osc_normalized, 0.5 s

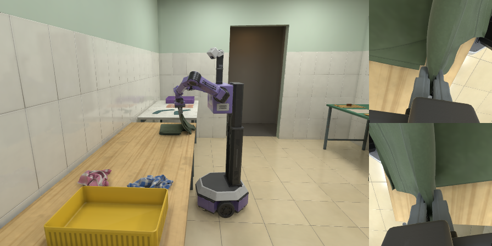R 403 -138 169, -10 0 -99, 99 3 -10, 11. L 403 42 170, -9 0 -100, -100 -3 9, 9. Base. Camera 478 2158 616, -5 -97 -24, -100 5 -1

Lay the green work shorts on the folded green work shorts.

[0.333, 0.008, -0.249, 0.007, 0.096, 0.001, 0.85, 0.329, 0.011, -0.253, -0.007, 0.104, -0.002, 0.87, 0.000, 0.000, 0.000]
